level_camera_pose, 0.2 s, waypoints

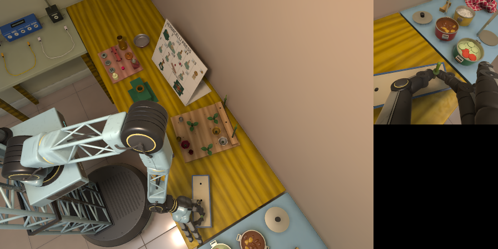R 11 1283 67, 65 73 -21, -24 -6 -97, 3, tips 0 -16 175, 30 106 171, 0 11 178, -30 106 171. Base. Camera 1401, -4 92 39, 100 4 0
R503821267565573479476494403003t500500500i500500500m500500500r500500500 B500500500

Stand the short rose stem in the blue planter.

R503822267565573479476494403000t500510496i500502499m500483493r500502499
